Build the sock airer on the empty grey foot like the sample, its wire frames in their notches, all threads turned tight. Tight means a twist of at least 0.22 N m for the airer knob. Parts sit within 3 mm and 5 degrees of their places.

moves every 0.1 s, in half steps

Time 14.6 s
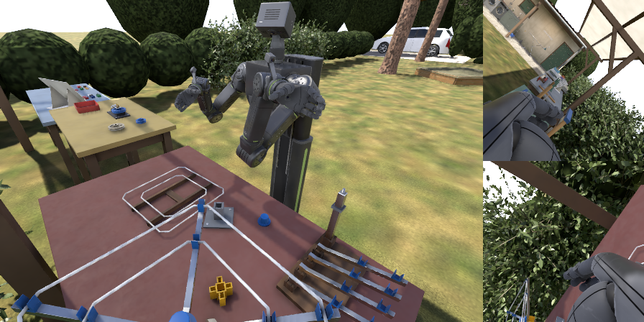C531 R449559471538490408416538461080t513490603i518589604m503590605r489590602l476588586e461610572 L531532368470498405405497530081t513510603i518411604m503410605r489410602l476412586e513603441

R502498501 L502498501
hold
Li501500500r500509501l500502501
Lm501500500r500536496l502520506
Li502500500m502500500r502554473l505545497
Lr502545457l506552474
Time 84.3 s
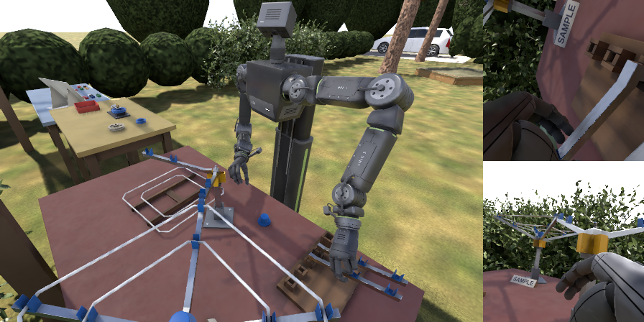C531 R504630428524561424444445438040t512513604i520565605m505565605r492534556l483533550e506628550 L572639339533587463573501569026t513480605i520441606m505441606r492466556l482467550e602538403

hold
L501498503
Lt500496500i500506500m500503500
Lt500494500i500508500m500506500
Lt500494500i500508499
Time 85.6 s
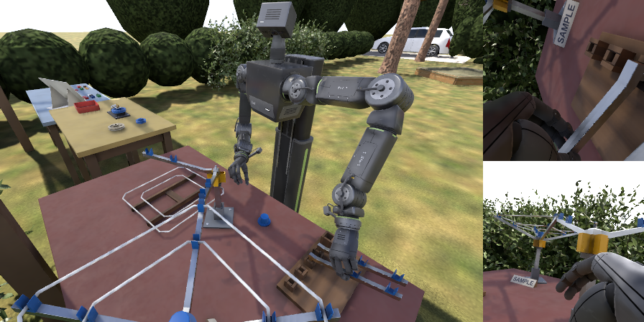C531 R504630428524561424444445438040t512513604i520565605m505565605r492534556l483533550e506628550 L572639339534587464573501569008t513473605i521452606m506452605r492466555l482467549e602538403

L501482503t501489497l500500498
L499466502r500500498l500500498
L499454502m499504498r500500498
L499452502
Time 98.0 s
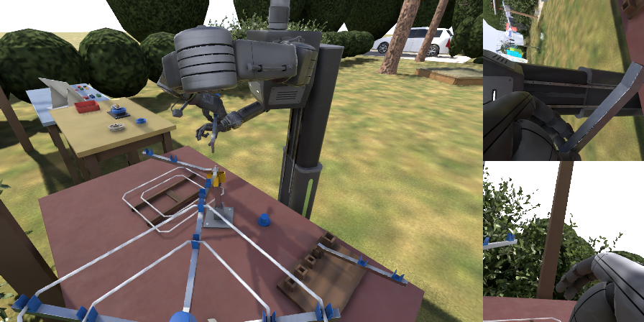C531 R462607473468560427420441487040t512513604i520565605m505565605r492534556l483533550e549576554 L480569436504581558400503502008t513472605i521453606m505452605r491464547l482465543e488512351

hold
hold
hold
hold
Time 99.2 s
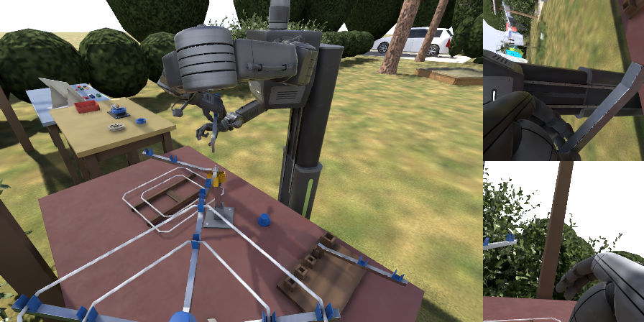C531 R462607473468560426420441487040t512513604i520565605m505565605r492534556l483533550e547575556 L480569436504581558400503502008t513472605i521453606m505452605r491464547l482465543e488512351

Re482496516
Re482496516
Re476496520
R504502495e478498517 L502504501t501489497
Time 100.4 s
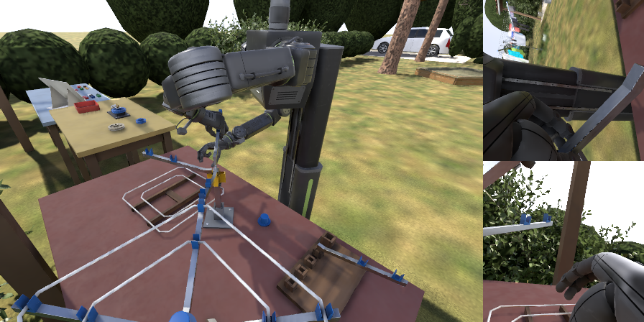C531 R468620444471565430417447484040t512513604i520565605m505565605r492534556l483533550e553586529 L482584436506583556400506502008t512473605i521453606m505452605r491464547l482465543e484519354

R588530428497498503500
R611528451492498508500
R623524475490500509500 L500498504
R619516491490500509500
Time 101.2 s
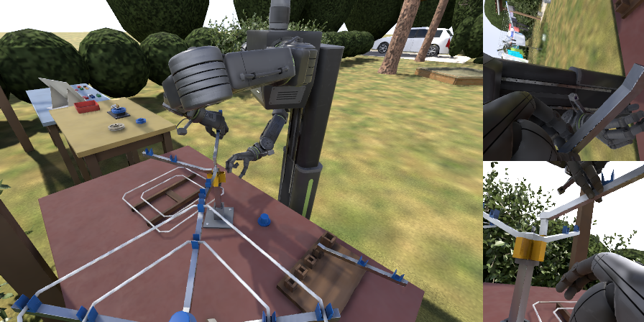C531 R497625435468559426420441487040t512513604i520565605m505565605r492534556l483533550e556583533 L481584436506583556400506502008t512473605i521453606m505452605r491464547l482465543e484520354

hold
hold
hold
L502502501501498498500
L504506502503496497500
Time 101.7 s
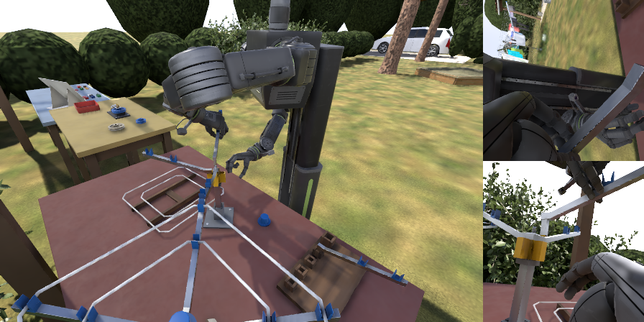C531 R497625435468559426421441487040t512513604i520565605m505565605r492534556l483533550e556583533 L481584436506583556400506502008t512473605i521453606m505452605r491464547l482465543e484520354

hold
L504504502
L502500501
hold
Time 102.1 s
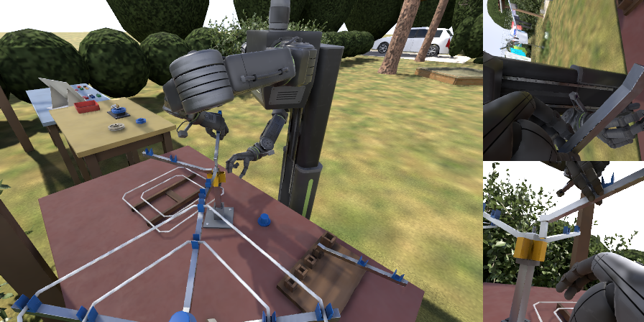C531 R497625435468559426421441487040t512513604i520565605m505565605r492534556l483533550e556583533 L482585436506582557400507501008t512473605i521453606m505452605r491464547l482465543e485521353

hold
L502504501
L502510501500498500500
L502516501
L502516501
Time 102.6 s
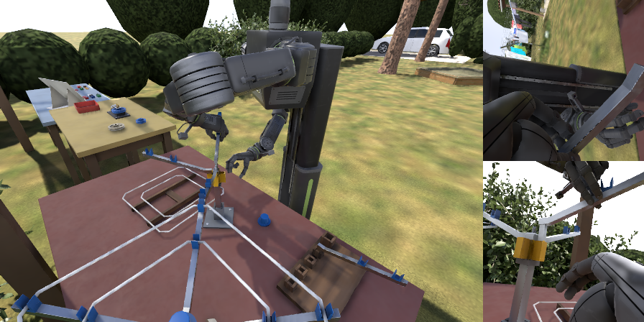C531 R497625435468559426421441487040t512513604i520565605m505565605r492534556l483533550e556583533 L481587436506582557400507500008t512473605i521453606m505452605r491464547l482465543e485522353

L504516502
L504514502
L503510503
hold
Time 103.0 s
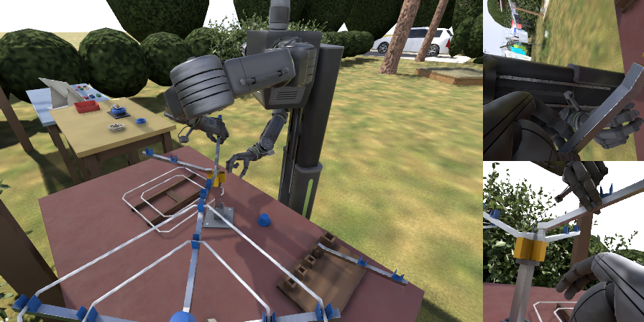C531 R497625435468559426421441487040t512513604i520565605m505565605r492534556l483533550e556583533 L482589436506582557400507500008t512473605i521453606m505452605r491464547l482465543e485523354

hold
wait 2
L502506501502500501500
L502514501504500500500
L502522501
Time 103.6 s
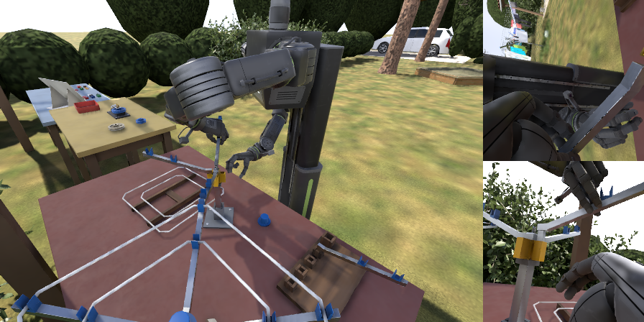C531 R497625435468559426421441487040t512513604i520565605m505565605r492534556l483533550e556583533 L482590436506581558400507500008t512473605i521453606m505452605r491464547l482465543e485524354

L503524503
L503524503
L503520503
L501512503
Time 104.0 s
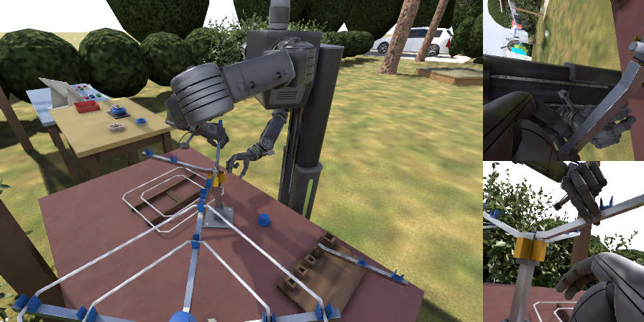C531 R497625435468559426421441487040t512513604i520565605m505565605r492534556l483533550e556583533 L482594437506581559400508500008t512473605i521453606m505452605r491464547l482465543e484527354

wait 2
L502500501
hold
Lt502491498i499505498m500502499
Lt501497500i500502500m500501500
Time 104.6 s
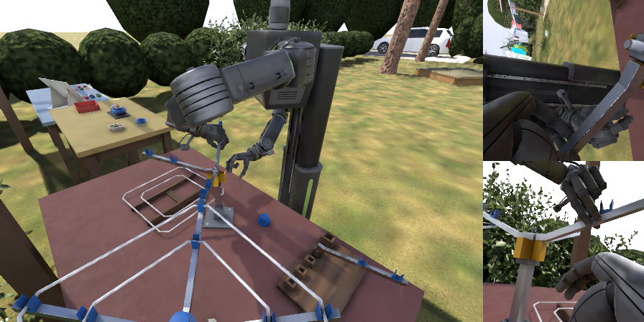C531 R497625435468559426421441487040t512513604i520565605m505565605r492534556l483533550e556583533 L482595437506581559400508500008t512473605i521453606m505451605r491464547l482465543e484527355

Lt500501500i500499500m500499500
L502498501t500501500i500499500m500499500
Lt500502499i499498499m500498499
Lt500502500i500497500m500497500
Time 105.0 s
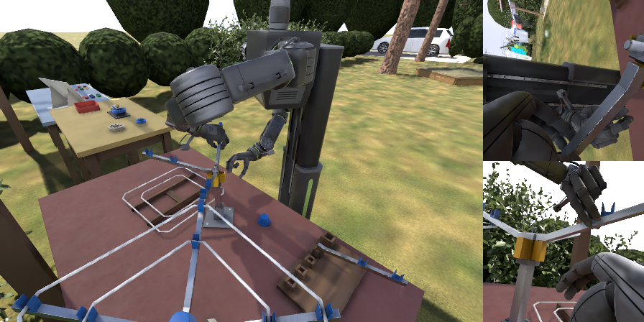C531 R497625435468559426421441487040t512513604i520565605m505565605r492534556l483533550e556583533 L482595437506581559400508500012t512475605i520451606m505450605r491464547l482465543e484527355

Lt500505500i499493500m500494500r500500501l500500501
Lt500509499i500488499m500490500r500502503l500502502
Lt500513500i499485499m500487500r500501505l500501502
Lt501509500i500489499r500501503l501502504
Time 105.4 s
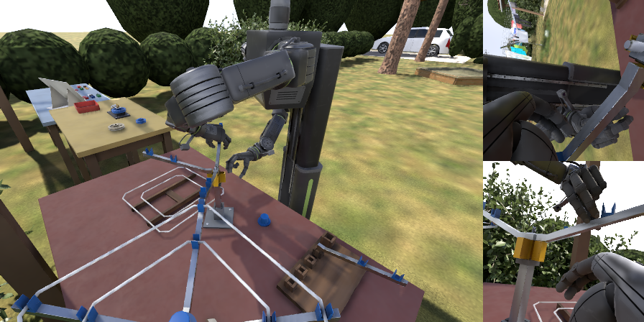C531 R497625435468559426421441487040t512513604i520565605m505565605r492534556l483533550e556583533 L482595437506581559400508500034t512485605i520438605m505438605r491466551l482466545e484527355

Lr500500502
Lt500501500r500500502l500500503
Ll500500502
Lr500500502
Lr500500502
Ll500500501
hold
L502498501r500500501
L503496499
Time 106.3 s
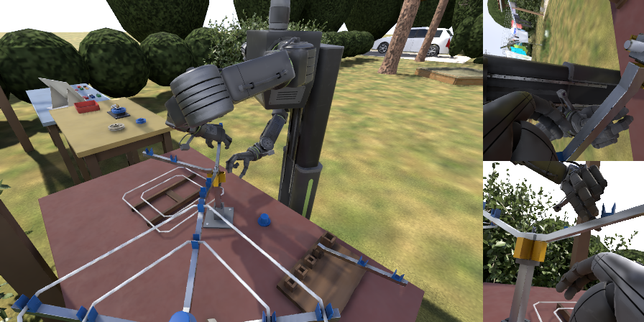C531 R497625435468559426421441487040t512513604i520565605m505565605r492534556l483533550e556583533 L482595437506581559400508500040t512487605i520434605m505435605r491466555l482467550e484527355

L502484490
L500470480e512474488
L499458471e518468482
L498454469
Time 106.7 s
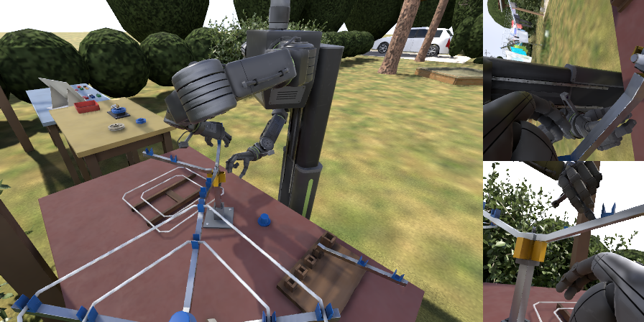C531 R497625435468559426421441487040t512513604i520565605m505565605r492534556l483533550e556583533 L481591434506581559400507500040t512487605i520434605m505435605r491466555l482467550e486524352

L498458473498492495500
L496462479496484488500
L490466483493474480500
L486466486493468475500
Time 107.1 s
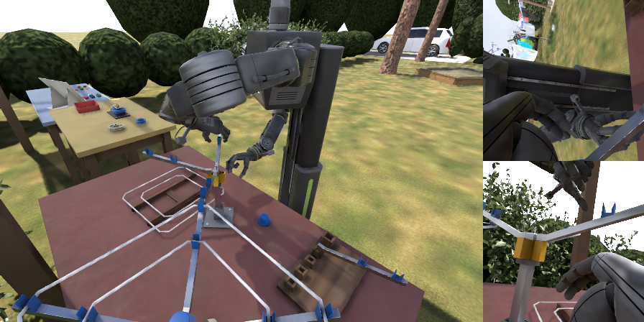C531 R497625435468559426421441487040t512513604i520565605m505565605r492534556l483533550e556583533 L480584429506581558401513492040t512487605i520434605m505435605r491466555l482467550e491520349

L483468489494466474500
L482468490496464472500
L480472490497464471500
L479472489500464470500
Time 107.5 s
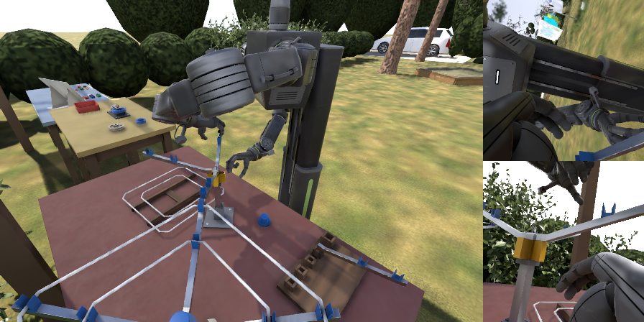C531 R497625435468559426421441487040t512513604i520565605m505565605r492534556l483533550e556583533 L477579427507582556408528471040t512487605i520434605m505435605r491466555l482467550e494520346

L479474489500466470500
L479474489500466468500
L480474490502466468500
L480474490502466468500
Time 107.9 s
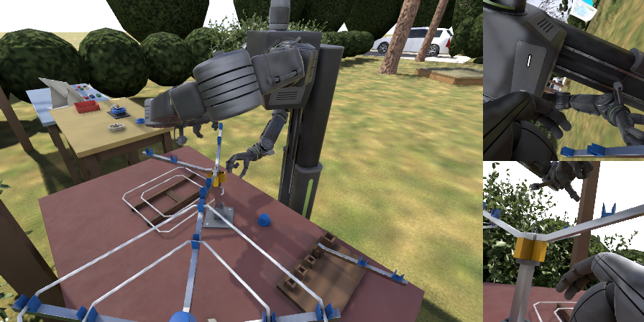C531 R497625435468559426421441487040t512513604i520565605m505565605r492534556l483533550e556583533 L473574425511581558423544454040t512487605i520434605m505435605r491466555l482467550e497520344

L479474489502466468500
L479474489502466468500
L479474489504466469500
L479474489507466468500
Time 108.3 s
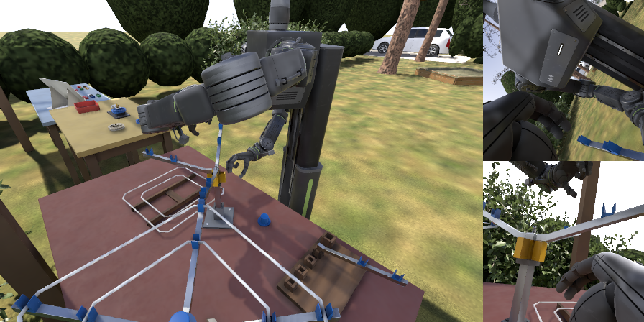C531 R497625435468559426421441487040t512513604i520565605m505565605r492534556l483533550e556583533 L469570423514577562443557441040t512487605i520434605m505435605r491466555l482467550e501521342

L479476489507466468500
L479476489509466469500
L481476488508466471500e527498487
L481474488508466471500
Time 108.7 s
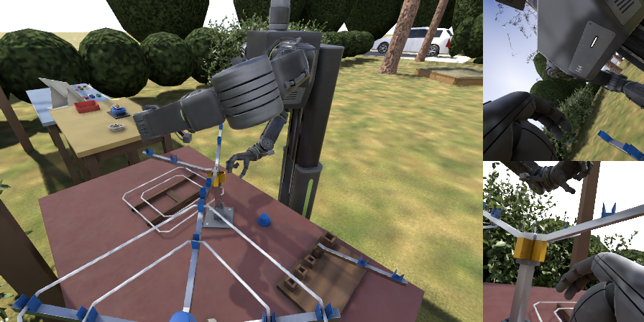C531 R497625435468559426421441487040t512513604i520565605m505565605r492534556l483533550e556583533 L465565421515572568468569435040t512487605i520434605m505435605r491466555l482467550e505521340

L482474486510466472500
L481474488512464470500
L482474486513464473500
L484474487513464473500
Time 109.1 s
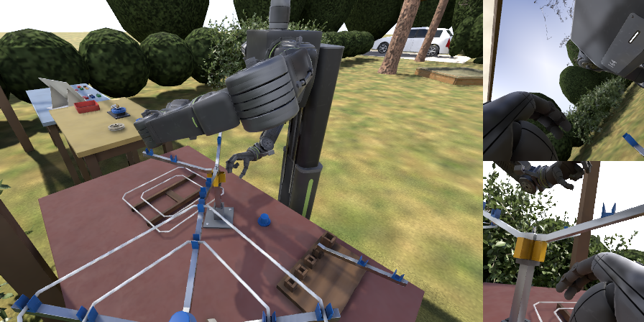C531 R497625435468559426421441487040t512513604i520565605m505565605r492534556l483533550e555583533 L462561418512565575495576435040t512487605i520434605m505435605r491466555l482467550e511521337

L484474487514464476500
L484474487516464476500
L486474488517468481500
L489478489515474485500
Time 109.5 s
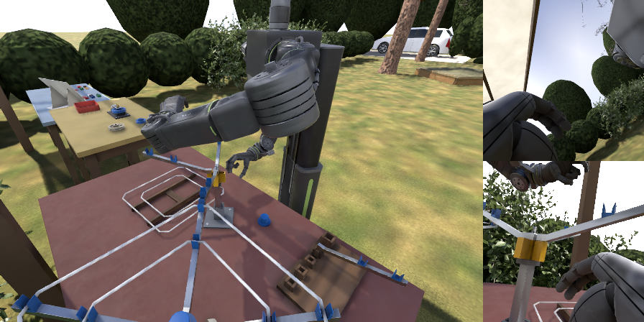C531 R497625435468559426421441487040t512513604i520565605m505565605r492534556l483533550e556583533 L459556416504557582519580443040t512487605i520434605m505435605r491466555l482467550e518522335

L492484492511482489500
L495490496508488492500
hold
L499496502
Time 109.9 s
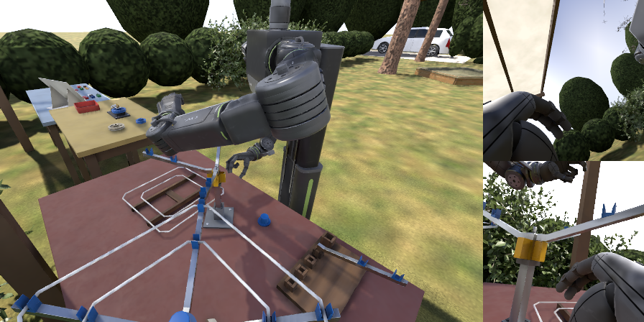C531 R497625435468559426421441487040t512513604i520565605m505565605r492534556l483533550e556583533 L457554414500552585528582450040t512487605i520434605m505435605r491466555l482467550e521523334

hold
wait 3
L502498505
hold
hold
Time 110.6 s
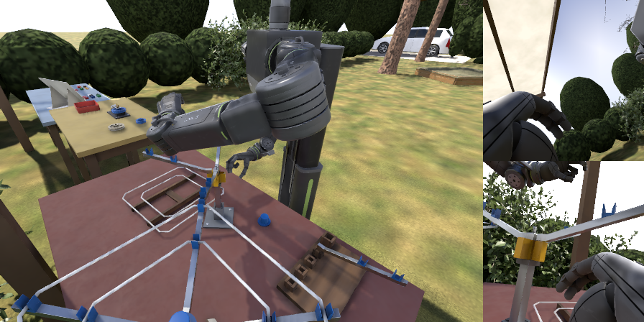C531 R497625435468559426421441487040t512513604i520565605m505565605r492534556l483533550e556583533 L457554415500552585528582450040t512487605i520434605m505435605r491466555l482467550e521523334

L500500504
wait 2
B500501501
B497505507
B492512520
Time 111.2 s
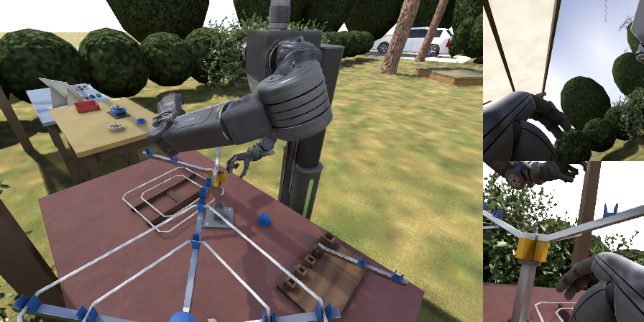C531 R498625434469559426421441486040t512513604i520565605m505565605r492534556l483533550e556583533 L458554413499552585529582450040t512487605i520434605m505435605r491466555l482467550e522523334

B485522535
B480531549
B474538560
B470542570
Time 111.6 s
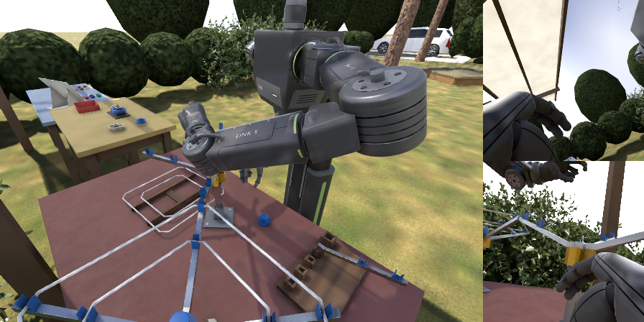C531 R514625417480559422424441475040t512513604i520565605m505565605r492534556l483533550e557583525 L478554390487552584535582455040t512487605i520434605m505435605r491466555l482467550e549523323

B467546576
B467548579
B466548578
B468545574
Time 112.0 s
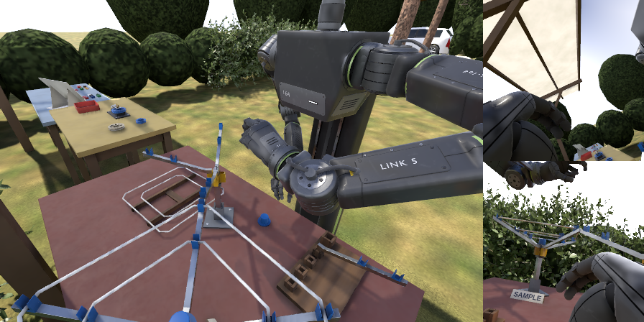C531 R544625395497559420431441458040t512513604i520565605m505565605r492534556l483533550e561583510 L514554362468552579544582464040t512487605i520434605m505435605r491466555l482467550e598523312

B471541568
B475536559
B480529548
L496498505500500500500 B486521534
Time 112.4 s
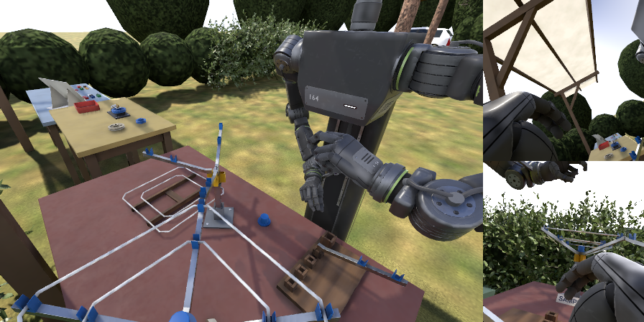C531 R568625385510559420439440448040t512513604i520565605m505565605r492534556l483533550e566583500 L544554347456552573549582471040t512487605i520434605m505435605r491466555l482467550e636523311

B493512519
hold
hold
hold
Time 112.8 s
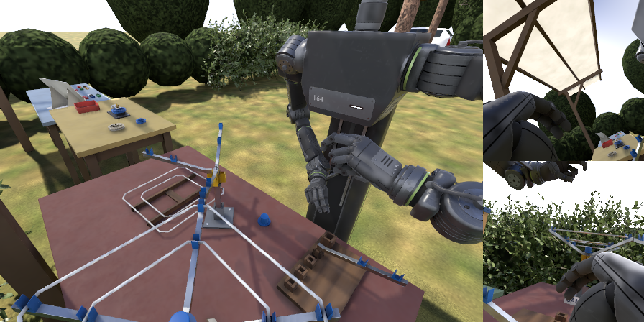C531 R570625384512559420439441447040t512513604i520565605m505565605r492534556l483533550e568583499 L547554346454552572550582473040t512487605i520434605m505435605r491466555l482467550e644523311

hold
hold
hold
hold
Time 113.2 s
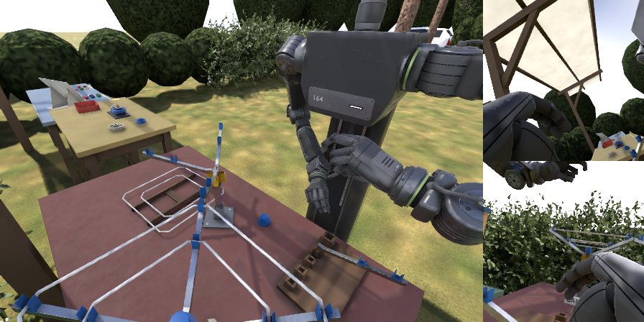C531 R570625384512559420440441447040t512513604i520565605m505565605r492534556l483533550e568583498 L548554345454552572550582473040t512487605i520434605m505435605r491466555l482467550e644523312

hold
hold
Re487504499
Re462512497
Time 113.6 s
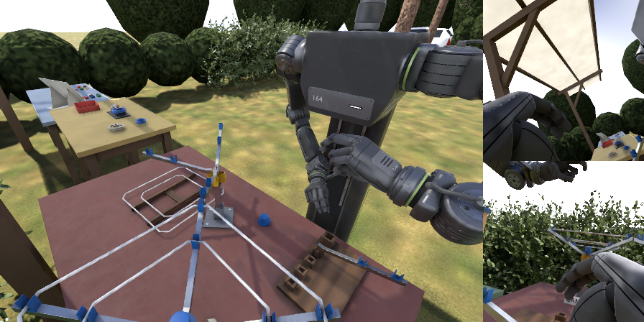C531 R570625384512559420440441447040t512513604i520565605m505565605r492534556l483533550e568583498 L547554345454552572550582473040t512487605i520434605m505435605r491466555l482467550e644523311

R502498501e435520495
Re416526489
Re404528480
Re397526470
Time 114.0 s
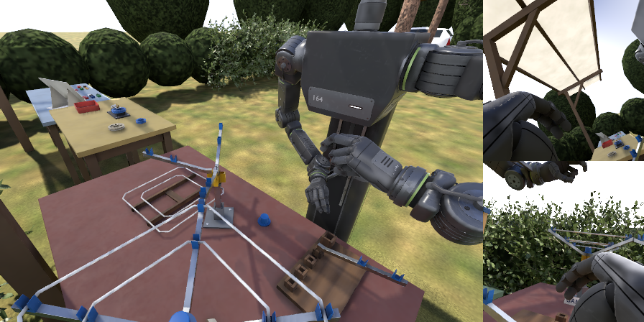C531 R570624384512559420439441447040t512513604i520565605m505565605r492534556l483533550e555587497 L547554345454552572550582473040t512487605i520434605m505435605r491466555l482467550e644523311

Re395524461
Rt500501500i500499500e397520451
R499510491t500505500i500495500m500496500e425518445 L498510510
R503522473e465518444 L493524523
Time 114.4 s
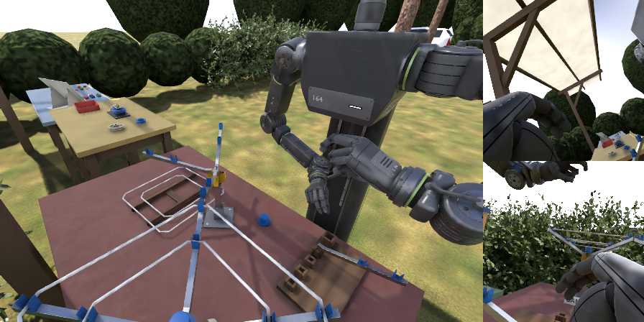C531 R570625383511559420439441447035t513515604i520563605m505564605r492534556l483533550e538590489 L547555346454552572550582473040t512487605i520434605m505435605r491466555l482467550e644523311

R503534441t500505500i500495500m500496500 L486548544501502498500
R501542409t500502500i500499500 L482568564
R492536399506498496500t501512498i500495499m500495499r500500499l500500499 L480584578503504497500
R483522404510498491500t500501500i500499500m500498500r500500499l500499500 L478592584504504495500
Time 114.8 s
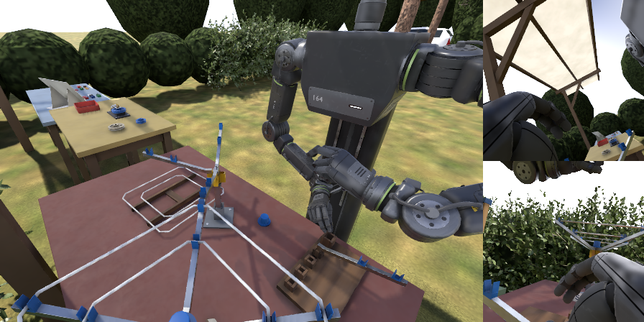C531 R570631370512559420439441447027t513520604i520560605m505560605r492534556l482533550e540595476 L545564354456551573550582473040t512487605i520434605m505435605r491466555l482467550e638528310

R482506428518498484500t501509498i500495499m500496499 L476594585505506493500
R485494448523500475500t499496501i500502501m500501501e513504475 L474594584504506491500
R497488466527498470500i500501501r500500501e512502486 L466594581504510486500
R506486474531498467500m500501501e509502484 L459596574502514479500
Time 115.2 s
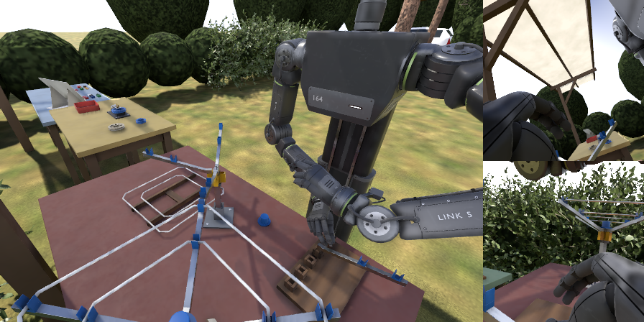C531 R568632359522568430432459439025t513521604i520559606m505559605r492534555l482532550e542596470 L539583370463551577554580473040t512487605i520434605m505435605r491466555l482467550e627538310

R520488478533498466500l500501500e504504476 L447598565501518472500
R526490478535498467500t500499500e498504462 L437596554498522469500
R531494478536496470500e496504453 L429592546495522465500
R534496475533496473500e491502444 L423586539491524464500
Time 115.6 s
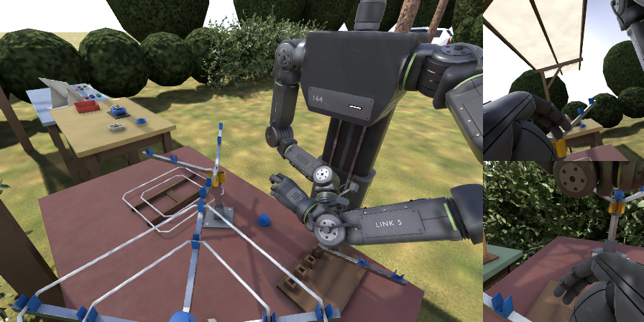C531 R572631355537575445428485432026t512520604i520559606m505559605r492534556l482533550e542596465 L529600379483557581564569465040t512487605i520434605m505435605r491466555l482467550e606546313

R532498481527496477500e489500448 L420584536489522463500
R525498487520498484500e491500459 L418580535487522464500
R513500495 L418578535486522466500
L422576537485522468500e384536592
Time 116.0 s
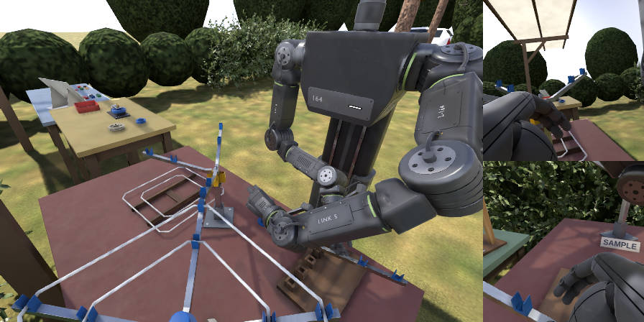C531 R576631353544577454428499431026t512520604i520559606m505559605r492534556l482533550e541596458 L516614385508563578571552452040t512487605i520434605m505435605r491466555l482467550e582549323

R501500503501500498500 L436564534489518474500e412544591
L454546528491512479500e445544575
L475526518
L490512509496502494500
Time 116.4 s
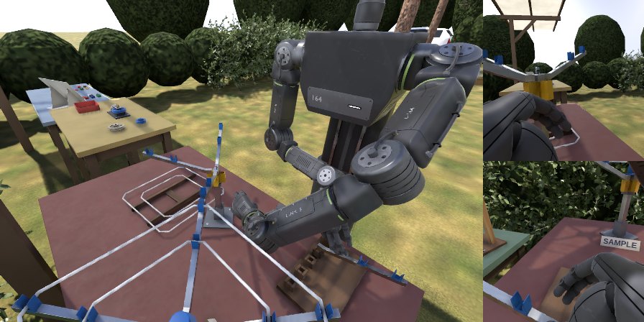C531 R576631353545577454428500431026t512520604i520559606m505559605r492534556l482533550e541596458 L509622389521564574572541444040t512487605i520434605m505435605r491466555l482467550e570556336

hold
hold
hold
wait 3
L503500499
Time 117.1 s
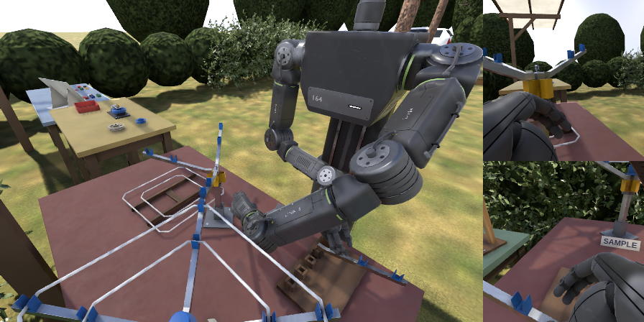C531 R576631353545577454428500431026t512520604i520559606m505559605r492534556l482533550e541596458 L509622389521565573572540444040t512487605i520434605m505435605r491466555l482467550e569556337

hold
hold
hold
R509510493
R517522485502500501500
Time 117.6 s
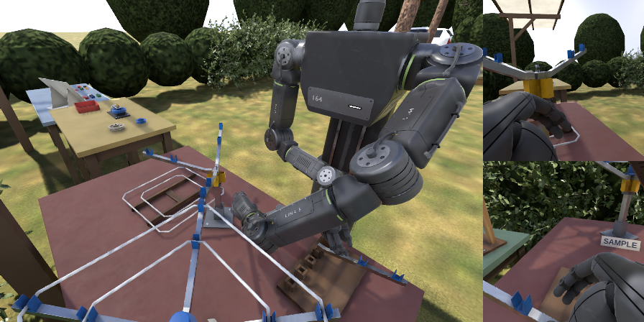C531 R577631353545577454428500431026t512520604i520559606m505559605r492534556l482533550e541596458 L509623389521565573572540444040t512487605i520434605m505435605r491466555l482467550e569556337

R523530481
R523530481
R520528484
R516524487
